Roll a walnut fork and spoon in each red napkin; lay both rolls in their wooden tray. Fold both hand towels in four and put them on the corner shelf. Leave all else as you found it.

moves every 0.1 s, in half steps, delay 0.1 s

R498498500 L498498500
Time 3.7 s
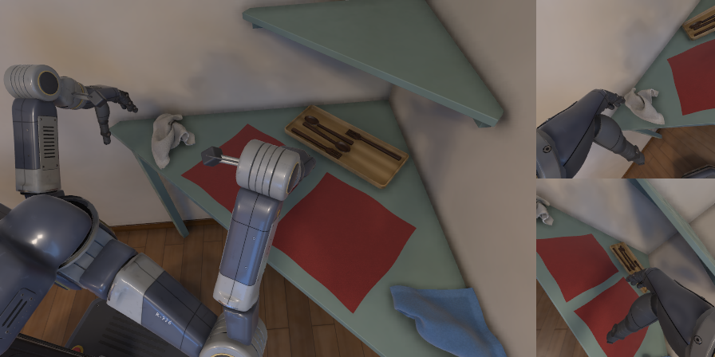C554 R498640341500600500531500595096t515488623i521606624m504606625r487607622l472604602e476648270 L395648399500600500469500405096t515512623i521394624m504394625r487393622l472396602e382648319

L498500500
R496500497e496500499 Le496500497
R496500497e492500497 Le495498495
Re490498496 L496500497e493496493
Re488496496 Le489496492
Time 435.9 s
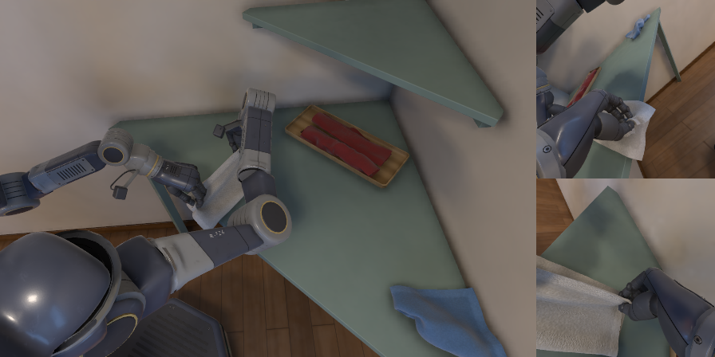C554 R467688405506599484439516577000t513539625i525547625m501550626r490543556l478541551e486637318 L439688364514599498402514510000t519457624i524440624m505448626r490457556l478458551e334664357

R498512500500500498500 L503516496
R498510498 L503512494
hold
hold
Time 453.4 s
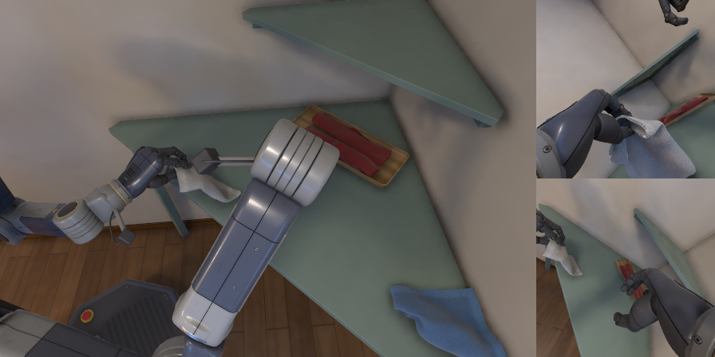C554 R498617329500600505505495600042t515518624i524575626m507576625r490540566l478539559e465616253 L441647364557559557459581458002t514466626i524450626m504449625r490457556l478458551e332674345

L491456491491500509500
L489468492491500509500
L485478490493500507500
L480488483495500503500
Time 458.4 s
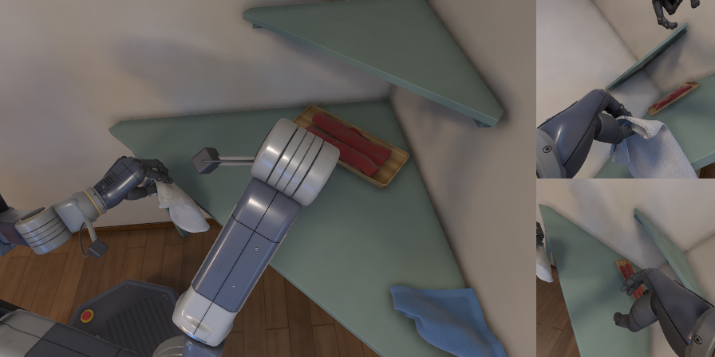C554 R498617329500600505505495600042t515518624i524575626m507576625r490540566l478539559e465616253 L433648354549571551451571449002t514466626i524450626m504450625r490457556l478458551e331673337

L511500518
L518500525
L524500530
L525500532
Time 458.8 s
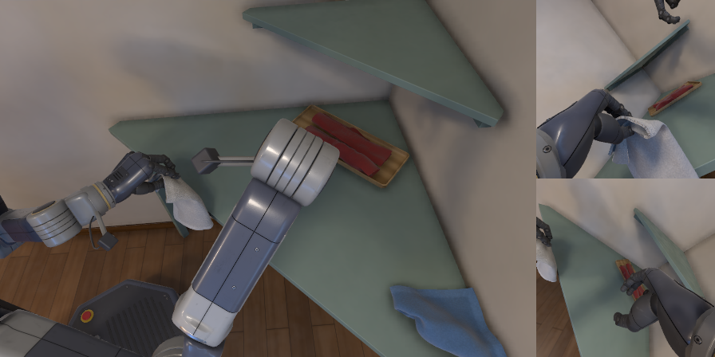C554 R498617329500600505505495600042t515518624i524575626m507576625r490540566l478539559e465616253 L436649358549571551450570449002t514466626i524450626m504450625r490457556l478458551e332672335

L525500532
L523500532
L524502530498500502500
L524502530493500505500e529488468
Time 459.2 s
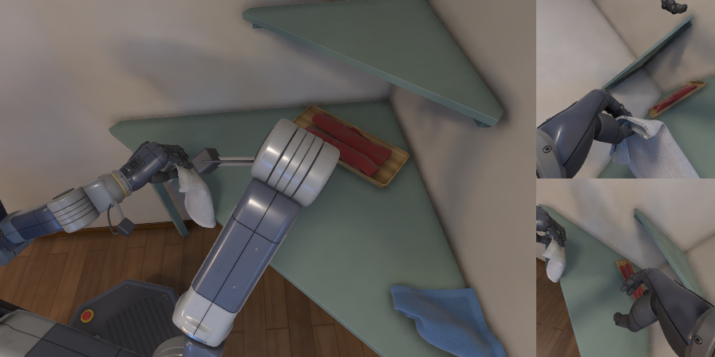C554 R498617329500600505505495600042t515518624i524575626m507576625r490540566l478539559e465616253 L442649365548571551450570449002t514466626i524450626m504450625r490457556l478458551e335671330

L522504530493500507500e535486469
L522504530493500507500e537486469
L522506530493500507500
L524506528493500505500
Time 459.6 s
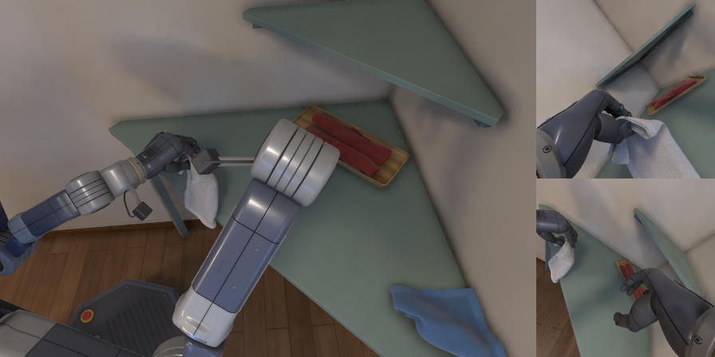C554 R498617329500600505505495600042t515518624i524575626m507576625r490540566l478539559e465616253 L448651371544577546446564445002t514466626i524450626m504450625r490457556l478458551e342668323

L522512528495500503500
L520518527
L520522529
L520524527
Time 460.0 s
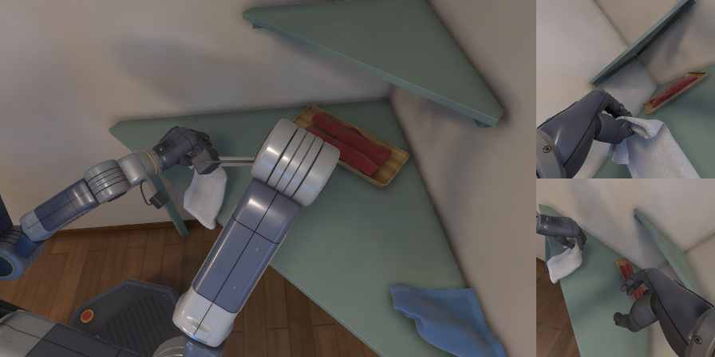C554 R498617329500600505505495600042t515518624i524575626m507576625r490540566l478539559e465616253 L454654377542579545445561443002t514466626i524450626m504450625r490457556l478458551e349666320

L518528525
L517530523
L513532520
L511534518
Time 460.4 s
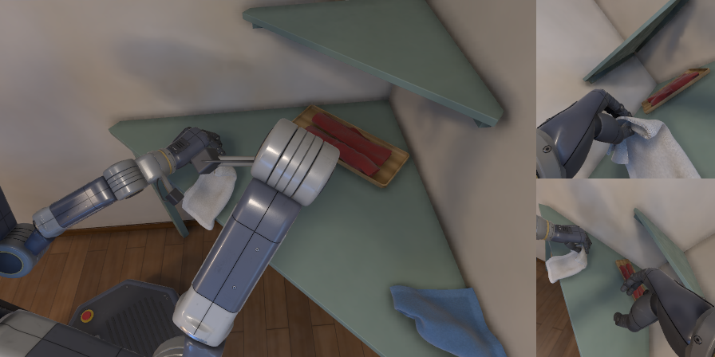C554 R498617329500600505505495600042t515518624i524575626m507576625r490540566l478539559e465616253 L458660382542579544445561443002t514466626i524450626m504450625r490457556l478458551e352666321

L510538516e507496497
L508540513e505496497
L509542509
L506542511
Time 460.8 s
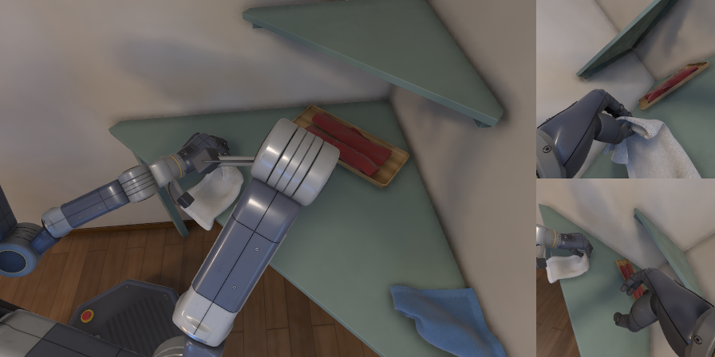C554 R498617329500600505505495600042t515518624i524575626m507576625r490540566l478539559e465616253 L461668385542579544445561443002t514466626i524450626m504450625r490457556l478458551e353665322

L501526506
hold
hold
hold
hold
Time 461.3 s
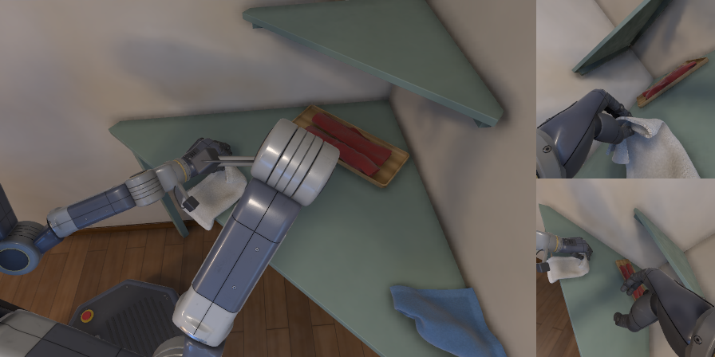C554 R498617329500600505505495600042t515518624i524575626m507576625r490540566l478539559e465616253 L462674387542579545445562444002t514466626i524450626m504450625r490457556l478458551e353666323

L484500487505500495500
L472502473510500489500
L466502468512500486500
L466502468512500486500
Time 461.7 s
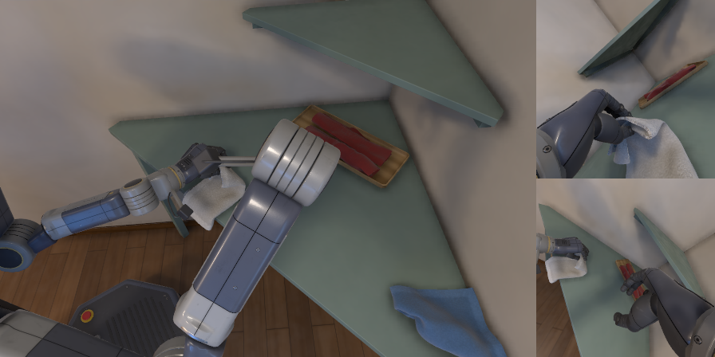C554 R498617329500600505505495600042t515518624i524575626m507576625r490540566l478539559e465616253 L458674383547574548448567447002t514466626i524450626m504450625r490457556l478458551e347669326

L466504470512500488500
L468506471512500488500
L466510468514500486500
L466512468514500486500
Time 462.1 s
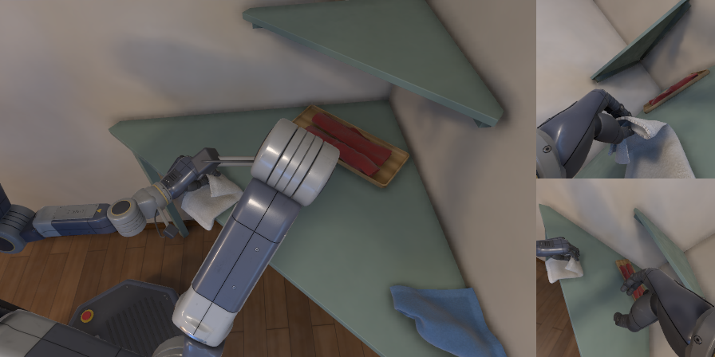C554 R498617329500600505505495600042t515518624i524575626m507576625r490540566l478539559e465616253 L452675376554564555456577454002t514466626i524450626m504449625r490457556l478458551e335673338

L466516468514500486500
L466520468514500486500
L468522473514500486500
L471526475514498486500
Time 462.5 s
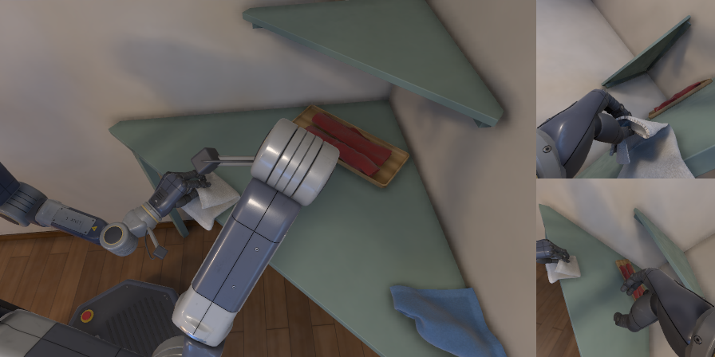C554 R498617329500600505505495600042t515518624i524575626m507576625r490540566l478539559e465616253 L445678370561550561465587464002t514466626i524450626m504449626r490457556l478458551e331674357

L475526478514498486500
L477526480514500486500
L480528485514500486500
L484530487514498486500
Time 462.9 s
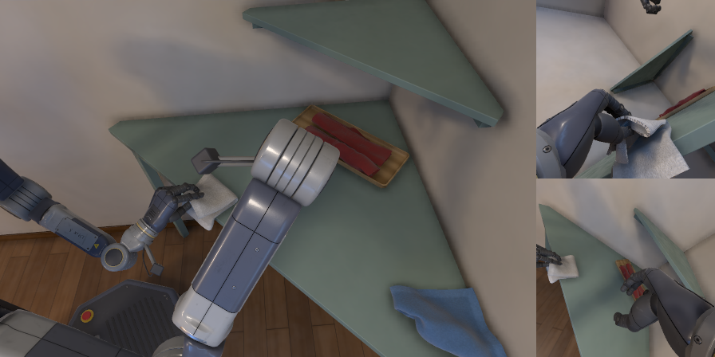C554 R498617329500600505505495600042t515518624i524575626m507576625r490540566l478539559e465616253 L441683365566535566475593474002t514466626i524449626m504449626r490457556l478458551e332674361

L486532488516498486500
L487532490514500486500e502498438
L493520493e505498466
L496504499502500498500
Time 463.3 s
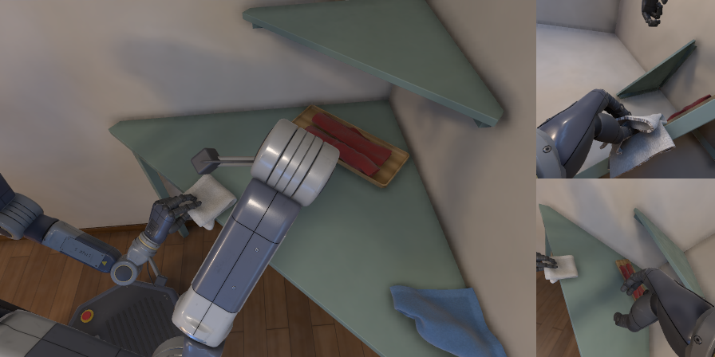C554 R498617329500600505505495600042t515518624i524575626m507576625r490540566l478539559e465616253 L438689363568522570485598484002t514466625i524449626m504449626r490457556l478458551e331674348

hold
hold
hold
Lt502481493i498506497m501506496r500501502l500501501
Lt501494497i499496499m502496498r500502507l501501503
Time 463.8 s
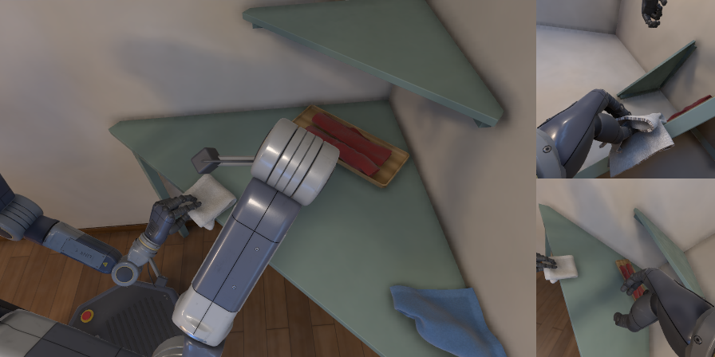C554 R498617329500600505505495600042t515518624i524575626m507576625r490540566l478539559e465616253 L438690363568521570485598485002t514466625i524449626m504448626r490457556l478458551e331674347

L498500502500500498500t501503499i500489500m502489499r500502506l501502507
Lt500506500i500486501m501489500l500501505
Lt500507500i500490499m501490500r500500502
Lt500504500i500496499m500497500r500500502l500500502
